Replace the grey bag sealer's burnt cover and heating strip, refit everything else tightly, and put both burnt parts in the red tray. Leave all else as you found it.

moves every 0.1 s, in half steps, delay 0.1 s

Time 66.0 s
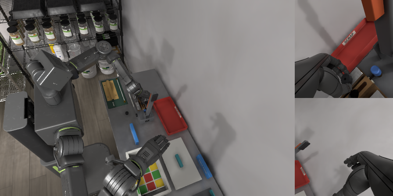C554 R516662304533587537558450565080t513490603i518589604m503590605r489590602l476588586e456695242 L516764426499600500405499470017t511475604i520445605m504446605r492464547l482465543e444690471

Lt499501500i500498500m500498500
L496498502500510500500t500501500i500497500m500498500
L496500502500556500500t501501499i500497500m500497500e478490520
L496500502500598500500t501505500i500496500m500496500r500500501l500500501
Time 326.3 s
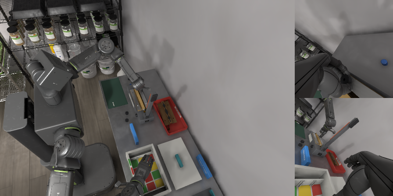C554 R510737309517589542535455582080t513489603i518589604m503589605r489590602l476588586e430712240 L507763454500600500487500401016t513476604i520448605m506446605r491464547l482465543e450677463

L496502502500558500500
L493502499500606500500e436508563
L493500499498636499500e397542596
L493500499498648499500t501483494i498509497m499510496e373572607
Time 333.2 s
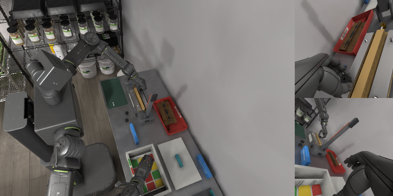C554 R510737309517589542535455582080t513489603i518589604m503589605r489590602l476588586e430712240 L506764454499600501403498525016t513474604i520446605m504445605r492465547l482465543e423684484

L499500504498586499500
L499500504498598499500
L499500504498620499500
L499500504498638499500e578554461
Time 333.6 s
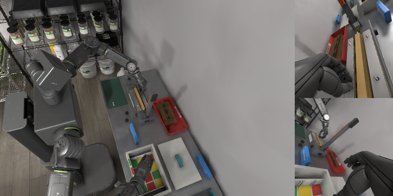C554 R510737309517589542535455582080t513489603i518589604m503589605r489590602l476588586e430712240 L506764454499600502428498569016t514474604i520446605m504445605r492465547l482465543e423692484

L500500503496648499500
L499500502496626499500t499490497i499505498m500506498
L499500502497578500500t500501500i500501500m500501500
Li500499500m500499500
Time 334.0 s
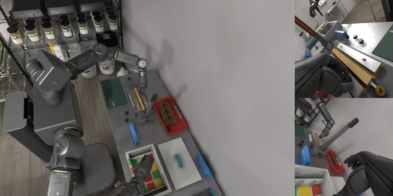C554 R510737309517589541535455582080t513489603i518589604m503589605r489590602l476588586e430711240 L507764454500600500497500600017t514474604i520445605m504445605r492465547l482465543e436700477

Lt500501500i500498500m500498500
L496500502500476500500t499502500i500498500m500498500
L497500500500430500500t499503500i500498500m500497500e446486538
L497500500500386500500t499506500i500496500m500495500r500501503l500501503
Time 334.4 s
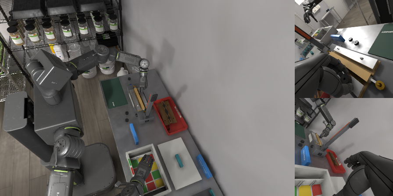C554 R510737309517589542535455582080t513489603i518589604m503589605r489590602l476588586e430711240 L507764455500600500499500600022t515477604i520443605m504443606r492465547l482465543e439701475

L494498500500360500500t499505500m501496500e408456556
L496494499500362497500t499504500m501498500r500501506l500502505
R497498500 L497494497498378496500l500501503
L498496496497398495500t499501500l500500503
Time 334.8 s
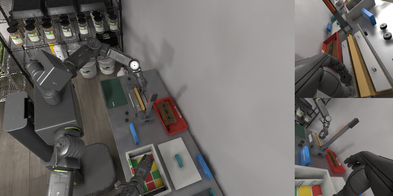C554 R510737310517589541535455582080t513489603i518589604m503589605r489590602l476588586e430712240 L506764455499600502431497572031t514482604i520439605m505439605r492466552l482467547e425695483

L497498495497410497500r500500502l500500501e489444501
L497498495497414497500l500500501e494476500
L497498495498412499500r500500502l501500502e490516505
L498498499498408499500
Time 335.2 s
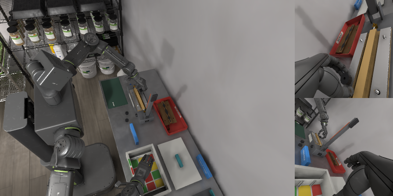C554 R510737309517589542535455582080t513489603i518589604m503589605r489590602l476588586e430712240 L506764454499600501404499527030t511481604i520439605m505439605r492466555l482467549e422686484

L499498502501392498500
L500498503501372498500t503504501
L500498500501356498500t504505501e574522466
L500498497501350498500t504506502e602492445
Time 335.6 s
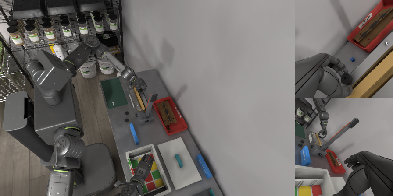C554 R510737310517589541535455582080t513489603i518589604m503589605r489590602l476588586e430712240 L506764454498600499407498464028t511479604i520439605m505439605r492466556l482467550e423691484

L500500497501348498500t503506501e621452422
L498500499503348500500t501503501i500501500m500502500e633428395
L499496502504382501500t499496500i500507500m500507500e606426403
L497494503504428501500t498494500i500510500m500510500e567448431
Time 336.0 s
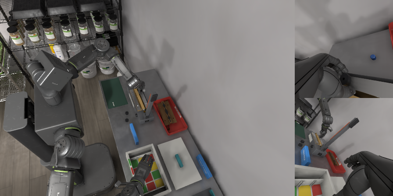C554 R510737309517589541535455582080t513489603i518589604m503589605r489590602l476588586e430712240 L507764454500600498466498406031t515483605i520440605m505440605r492466556l482467550e441687474

Lt498493500i500505500m500505500
L495498503502492501500t499494500m500500499
L494498500t500498499i500503499m500503499
Lt500490497i499507498m500507498r500500499l500500499
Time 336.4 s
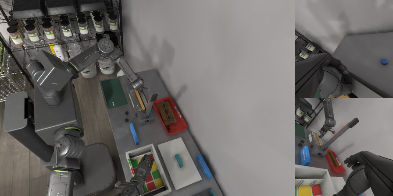C554 R510737309517589541535455582080t513489603i518589604m503589605r489590602l476588586e430712240 L507764454500600500486500401020t513478605i520445606m505444605r492466556l482467550e449680465

Lt501482494i498511497m499511497r500500497l500500498
Lt501477492i498513496m499512495
Ll500500498
Lr500500498l500500498
Lr500500498
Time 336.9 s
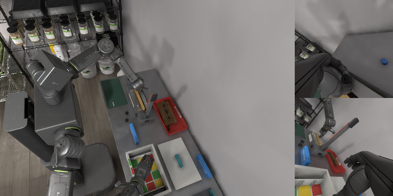C554 R510737309517589542535455582080t513489603i518589604m503589605r489590602l476588586e430712240 L507764454500600500486500401017t513476605i520447605m505447605r492466553l482467548e449680465

Lr500500498l500500498
L497498500500512500500e498490499
L497498500500554500500t501478492m500511495r500500498l500499498e480478514
L497498500500600500500e443484549
L496498499497634500500r499500498l500499498e402524588
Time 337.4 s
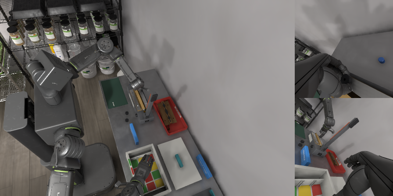C554 R510737309517589542535455582080t513489603i518589604m503589605r489590602l476588586e430712240 L507764454500600500471500404017t513476605i520447605m505447605r492466550l482466545e448678465

L494498500497646500500e375564604
L493498502498650499500e371572593
L495498503500646497500i498512496m500513495r500499499l500499499
L495498503501628496500
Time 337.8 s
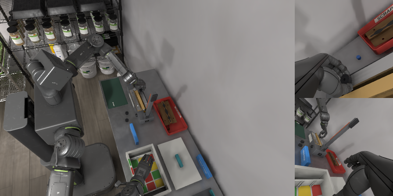C554 R510737310517589541535455582080t513489603i518589604m503589605r489590602l476588586e430712240 L507764454498600499410498457016t513475604i521447605m505446605r491466549l482465544e431685480

L496498502500608497500
L495498503498592499500e490482502
L496498505498584499500r500499499
L498498506498582499500
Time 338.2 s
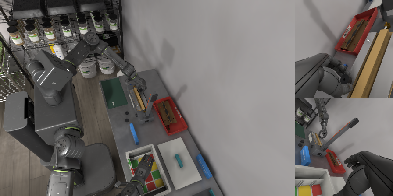C554 R510737309517589542535455582080t513489603i518589604m503589605r489590602l476588586e430712240 L506764454499600501402499520016t512475604i521447605m506445606r492465548l482464543e423684484

L499498504500584497500
L497498503498590499500
L498500506497608500500
L499500504499628502500
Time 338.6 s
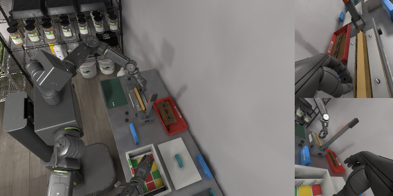C554 R510737309517589542535455582080t513489603i518589604m503589605r489590602l476588586e430712240 L506764454500600502423499564016t513475604i521447606m506446606r492465547l482464543e422691484

L499498504497644500500e590548450
L497498503497642500500t501484495i498510497m499510496r500499500
L497498503494602500500t500495499i499503499m499504499r500499500
L499498502497554500500t500501500i500499500m500499500r500501500
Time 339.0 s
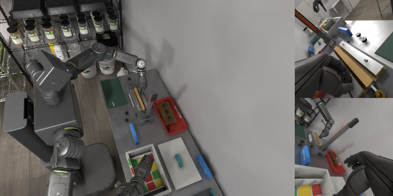C554 R510737309517589542535455582080t513489603i518589604m503589605r489590602l476588586e430712240 L507764454501600501491499600017t514475604i521447606m506445606r492464547l482464543e434700478

Lt500501500i500499500r500501500
L496498502500496500500t499502500i500499500m501498500
L496498502502452501500t499502500i500499500m500498500
L496500502502406501500t499505500i500494500m500495500r500500501l500501501e425480549
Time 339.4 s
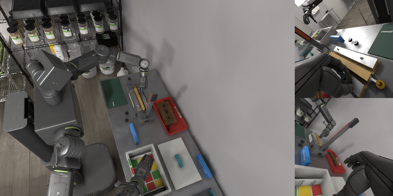C554 R510737310517589541535455582080t513489603i518589604m503589605r489590602l476588586e430712240 L507764454501600500503500600022t514478605i521444606m506443606r492465547l482464543e439701474

L496498502500370500500i499493499m499495499r500502502l500500502
L494498500498358499500i499496499m499497499r500501505l500501503e412448551
L494496498497370497500l501502505
L497496495497388497500r500500503
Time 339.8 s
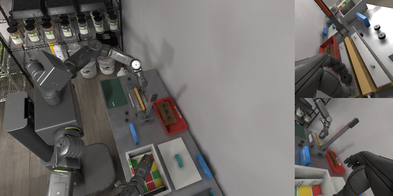C554 R510737310517589541535455582080t513489603i518589604m503589605r489590602l476588586e430712240 L506764455499600502438498578031t513482605i520438605m505439605r492466551l482465545e427697483

L497498495497404497500r500500502l500500502e489434501
L498498496497414497500r500500502l500500501e502442494
L495498496498418499500l500500501
L497496497498418499500r500500502
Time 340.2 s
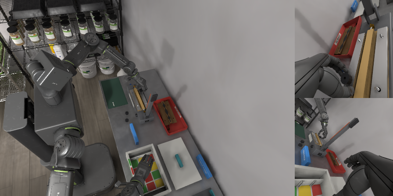C554 R510737309517589542535455582080t513489603i518589604m503589605r489590602l476588586e430712240 L506764455499600501405499532031t512482605i520438605m505439605r492466554l482467549e423686484

L497498497500416497500l500500501
L500498500501398498500t502503500e521530494
L500498500501376498500t503504500
L500498500501358498500t503506501e575524464
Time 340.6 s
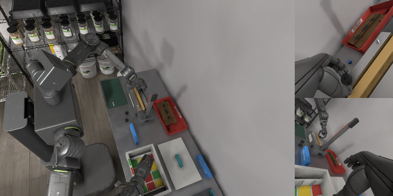C554 R510737310517589541535455582080t513489603i518589604m503589605r489590602l476588586e430712240 L506764454499600500402499482027t511478604i520438605m505439605r492466555l482467550e423686484

L501500498501350498500t503506501e595500447
L500500497503348500500t501504501e620468418
L498500499503350500500t501500500i500501500m500501500e626442395
L497500500504386501500t500492500i500507500m500507500e599442405
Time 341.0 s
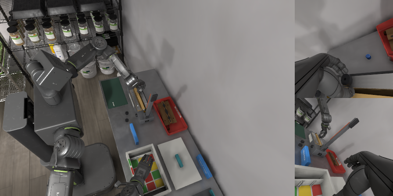C554 R510737310517589541535455582080t513489603i518589604m503589605r489590602l476588586e430712240 L506764454500600498449498414033t512484604i520438605m505439605r492466555l482467550e437687477

L499498502504434501500t501490500i500509500m500508500
Lt500494499i499502500m500502499e527482468
Lt501489497i499504499m500505498r500500498l501500498
Lt501483494i498507497m500508496
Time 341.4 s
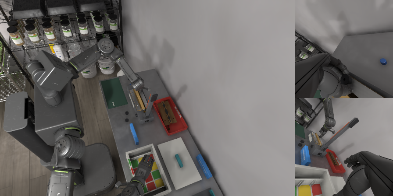C554 R510737309517589542535455582080t513489603i518589604m503589605r489590602l476588586e430712240 L507764454500600500486500401021t513477604i520444605m505443605r492466555l482467550e449679465

Li499507498r500500497
Lt501483495i499508498m499508498l500500498
Li499509498m499508498r500500498
Lt502482494m500509497r500500498l500500498
Lt502481493i499510497r500500498l500500498
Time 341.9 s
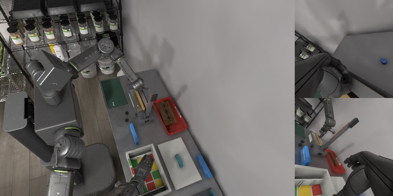C554 R510737309517589542535455582080t513489603i518589604m503589605r489590602l476588586e430712240 L507764454500600500486500401017t513475604i520445605m505446605r492467552l482467547e449679464

Lt502480493m500509496r500500498
Lr500500498l500499498
Lt502479493i498510497r500499498
hold
L497498503500530500500
L497498503498576499500
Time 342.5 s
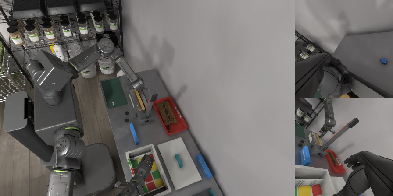C554 R510737309517589542535455582080t513489603i518589604m503589605r489590602l476588586e430712240 L507764454500600500485500401017t513475604i520445605m505446604r492466548l482466544e449679464

L496500502498620499500i499511497m500510497r499499499l500499499e418506575
L494500500497644500500e390544596
L494500500500650500500e371574600
L496500502500652500500
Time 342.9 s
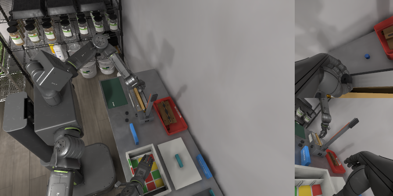C554 R510737309517589542535455582080t513489603i518589604m503589605r489590602l476588586e430712240 L506764454499600499428499430017t513475604i520445605m505446605r491465547l482465543e439680474

L496500502500640497500e410540550
L496498502500620497500
L497500500498602496500
L496500502498592499500e489494504
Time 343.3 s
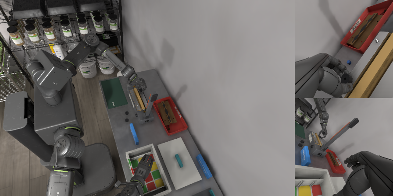C554 R510737310517589542535455582080t513489603i518589604m503589605r489590602l476588586e430712240 L506764454498600501400498501017t513475604i520445605m506446605r491465547l482465543e423687484

L499500502498590499500
L499500502498588499500
L499500502498590499500
L497500503498606499500
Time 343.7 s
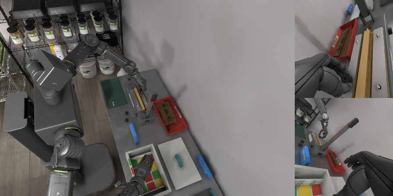C554 R510737309517589542535455582080t513489603i518589604m503589605r489590602l476588586e430712240 L506764454499600501414498550017t514475604i520445605m506446605r491465547l482465543e422689485

L497500503497626500500
L497500500497642500500e586548455
L497500500497646500500t500484494i498511497m499509496r500499500
L497498500497612500500t500493498i499505499m500504498
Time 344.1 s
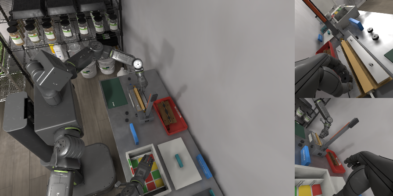C554 R510737309517589541535455582080t513489603i518589604m503589605r489590602l476588586e430712240 L507764455500600501468499595017t514474604i520444606m505446605r491465547l482465543e429699481

L497498500497564500500t500501500i500499500m501500500r500501500
Lt500501500m501499500r500501500
L494500500502502501500t500501500i500498500m500498500
L494500500502462501500t500501500i500498500m500498500e473488519
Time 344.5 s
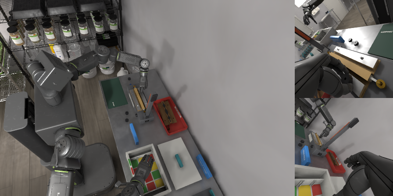C554 R510737309517589542535455582080t513489603i518589604m503589605r489590602l476588586e430712240 L507764454500600499506501600020t514476604i520443606m506444605r491465547l482465543e439702474

L496500502502414501500t500504500i500496500m500496500
L496498502501374498500t499506500m500494500r500500502l500500502
L494498500500356497500m500496500r500501505l500502504e407456554
L496496499498364496500t499503500m500499500r500501504l501503504
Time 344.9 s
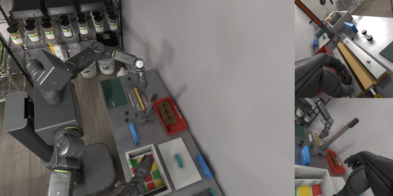C554 R510737310517589542535455582080t513489603i518589604m503589605r489590602l476588586e430711240 L507764455499600502459498591029t514481605i520439606m506439605r491465548l482465544e431699480

L497496497497382497500l501502504
L497496495497398497500r500500502l500500502e482442506
L497498495497406497500l500500502e486468504
L498498493497408497500r500500502e488508505
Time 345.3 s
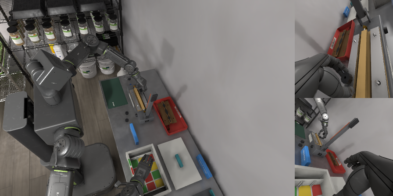C554 R510737309517589542535455582080t513489603i518589604m503589605r489590602l476588586e430711240 L506764455499600501410498544031t513483605i520439606m506439605r492466553l482467548e422689485

L498498496498404499500r500500502
L498498499500394497500l500500501
L500498500501376498500
L500498500503360497500t503505501r500500501e562522474
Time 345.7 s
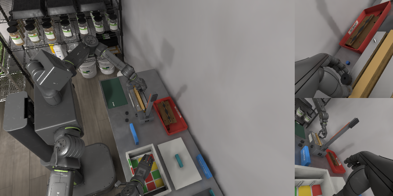C554 R510737310517589541535455582080t513489603i518589604m503589605r489590602l476588586e430712240 L506764454498600500401498490027t510479604i520439606m506439605r492466555l482467550e421691485

Re503498500 L501498498501350498500t504506501e595496452
L500500497501348498500t503506501e622460428
Re500502500 L498500499503348500500t502506501e634426401
L497496500504368501500t499496501i500507500m500505500e619420397
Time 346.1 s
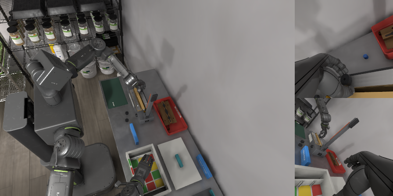C554 R510737310517589541535455582080t513489603i518589604m503589605r489590602l476588586e430711240 L507764454500600498442498419031t514482605i520439606m506439605r492466555l482467550e433692479

L497494503504414501500t498489500e579436420
Lt498493499i500507499m500505500
L495496503502488501500t499493499i500506499m500501499
Lt500495499i499504499m499504499
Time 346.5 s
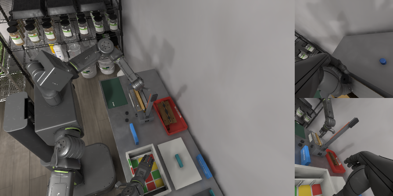C554 R510737309517589542535455582080t513489603i518589604m503589605r489590602l476588586e430712240 L507764454500600500486500401020t513477605i520445606m506443606r492466555l482467550e448680466

Lt501485496i498507498m499507498r500500498l501500498
L497498500t502477491i498511496m499510496
Lt502477491r500500497
Lt502477491i498512496m500510496l501500498
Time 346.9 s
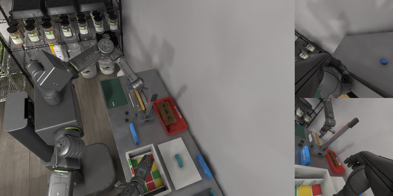C554 R510737309517589542535455582080t513489603i518589604m503589605r489590602l476588586e430712240 L507764454500600500486500401016t513475604i521446605m505445605r492466554l482467548e449680465

Lr500500498
Lr500500498l501500498
Lr500500498l500500498
L496498502500502500500
L496498502500534500500r500500498l500500498e489482507
L496498502500582500500
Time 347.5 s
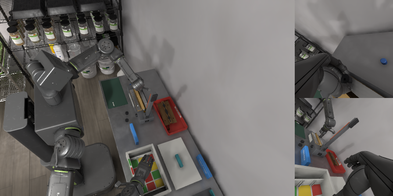C554 R510737309517589542535455582080t513489603i518589604m503589605r489590602l476588586e430712240 L507764454500600500485500401016t513475604i521446605m505445605r492467550l482467545e449680465

L496498502500624500500e423504569
L494500500497644500500e385546599
L496498502498650499500i498512496r500499499l500499499e372568598
L495498503498652499500e383562576
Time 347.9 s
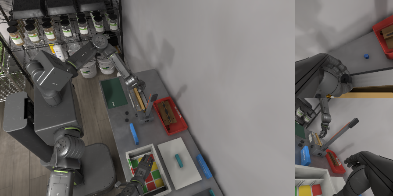C554 R510737309517589542535455582080t513489603i518589604m503589605r489590602l476588586e430712240 L506764454499600499427499432016t513474604i520446605m505445605r492467549l482467544e439680474

L495498503500638497500
L496498502500616497500
L496498502500596497500i497513496r500499499l500499500
L497498503500586497500
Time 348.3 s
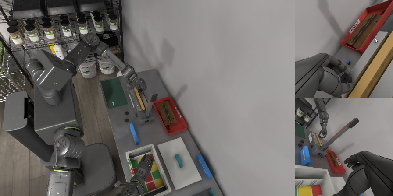C554 R510737310517589542535455582080t513489603i518589604m503589605r489590602l476588586e430712240 L506764454498600500400498502016t513474604i521446605m505445605r492466548l482466543e423686484

L499498504500584497500
L499498504498584499500
L499498504498586499500t501479492r499499499
L497498503497600500500
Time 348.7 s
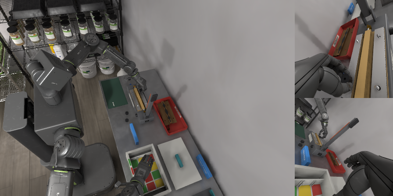C554 R510737309517589542535455582080t513489603i518589604m503589605r489590602l476588586e430712240 L506764454499600501412498548016t514474604i521446606m505445605r492465547l482465543e423686484

L499498502497622500500
L499498502497640500500e580554458
L499498502496648499500t500480493
L499498502496622499500t500490497i499507498m500505498
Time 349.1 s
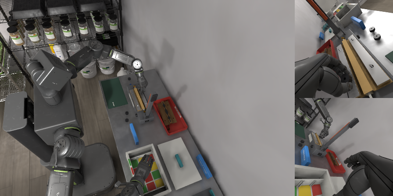C554 R510737309517589541535455582080t513489603i518589604m503589605r489590602l476588586e430712240 L507764455499600501464498593016t514474604i521445606m505445605r491464547l482465543e428697482

L497498500497574500500t500501500i499500500m500501500
Li500499500m500499500
L496498502500506500500t500501500i500498500m500498500
L496498502500470500500t500501500i500498500m500498500
